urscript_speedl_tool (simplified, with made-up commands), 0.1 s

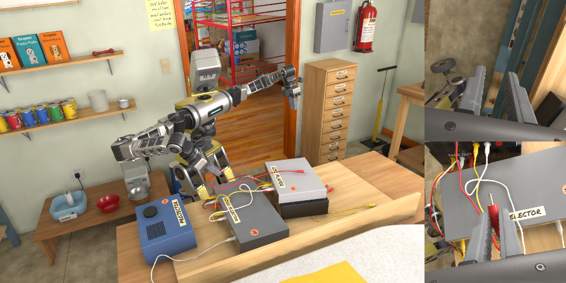R -45 624 932, 62 77 18, 27 0 -96, 10. L 401 625 1516, 15 99 -7, 35 -12 -93, 24. Base. Camera 897, -5 47 88, 99 10 0

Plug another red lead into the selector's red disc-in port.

right: speedl(in_tool([-0.189, 0.089, 0.098, 0.02, -0.43, 0.02]), a=5)
right: rq_move(255)
left: speedl(in_tool([0.000, 0.000, 0.000, 0.00, 0.00, 0.00]), a=5)
left: rq_move(198)
set_base([0.000, 0.000, 0.00])
